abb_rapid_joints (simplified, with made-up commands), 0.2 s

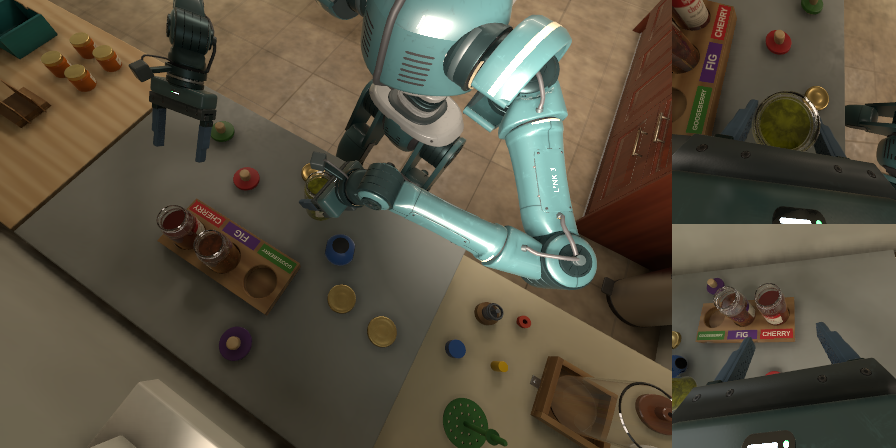R joints 102 54 -103 113 -114 50 44, 553 -164 1054, 63 29 -72, 43 -90 1, 86. L joints 66 54 -72 125 -94 57 -12, 387 65 989, 12 -63 -77, -98 -19 0, 70. Torso joints 417. Base. Camera 594 319 1571, -29 -26 -92, -73 68 4
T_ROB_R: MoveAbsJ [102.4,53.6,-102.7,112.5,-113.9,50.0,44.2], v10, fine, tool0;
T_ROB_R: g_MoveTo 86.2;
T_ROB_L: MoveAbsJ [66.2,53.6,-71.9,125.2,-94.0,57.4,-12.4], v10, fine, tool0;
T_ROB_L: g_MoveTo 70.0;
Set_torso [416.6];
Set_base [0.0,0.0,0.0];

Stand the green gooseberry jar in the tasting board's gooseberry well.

T_ROB_R: MoveAbsJ [102.4,53.6,-102.7,112.6,-113.9,50.0,44.2], v10, fine, tool0;
T_ROB_L: MoveAbsJ [67.5,50.1,-71.9,122.2,-100.8,57.8,-1.3], v200, fine, tool0;
T_ROB_L: g_MoveTo 58.6;
